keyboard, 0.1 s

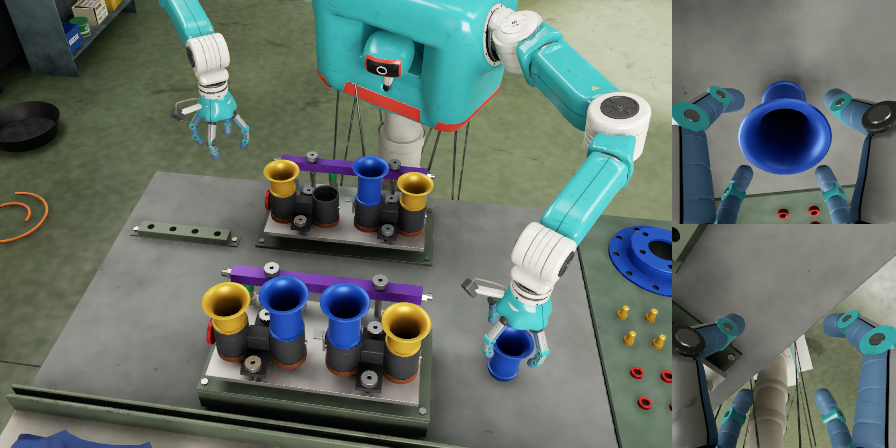R -250 772 1073, 0 100 0, 14 0 99, 81, tips 0 -47 123, 47 0 123, 0 47 123, -47 0 123. L 300 821 583, 1 100 1, -49 -1 87, 83, tips 0 48 124, 48 0 123, 0 -48 123, -48 0 123. Base. Camera 916, 0 69 72, 100 0 0

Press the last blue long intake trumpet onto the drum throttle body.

L> f9 x12 thumb 0 -3 0 index -2 0 0 middle 0 3 0 ring 3 0 0
